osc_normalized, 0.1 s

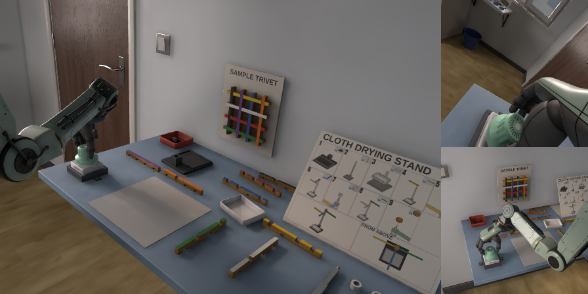R 525 276 890, 0 0 -100, 18 98 0, 58, tips 19 18 149, 31 95 150, 8 95 150, -13 48 79. Base. Camera -64 -728 1421, 74 54 -40, 62 -78 9

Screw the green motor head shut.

[0.004, 0.000, 0.003, 0.003, -0.001, 0.258, -0.01, 0.000, 0.000, 0.000, 0.000, 0.000, 0.000, 0.000, 0.000, 0.000, 0.000, 0.000, 0.000, 0.000, 0.000, 0.000]
